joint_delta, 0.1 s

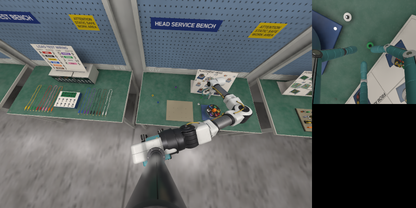R joints 26 86 -50 85 89 -65 19, 381 -704 91, 0 1 -100, 93 -37 0, 33, tips 0 -23 200, 20 11 199, -20 11 199. Torso joints 481. Base. Camera 29 -29 1180, 35 -9 -93, -26 -96 -1

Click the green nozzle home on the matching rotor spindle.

R502420497425451510487499t500500500i499500500m500500500 B500500500
